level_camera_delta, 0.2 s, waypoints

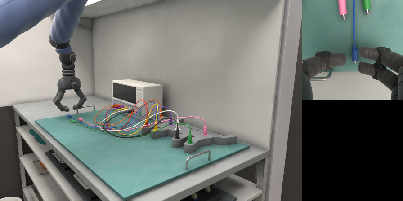R -405 289 1210, -2 100 5, -84 1 -54, 20, tips 0 -22 158, 15 20 160, -15 20 160. Base. Camera 1230, 0 19 98, 100 0 0

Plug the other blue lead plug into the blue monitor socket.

R498511499501488503501t500500500i500500500m500500500 B500500500
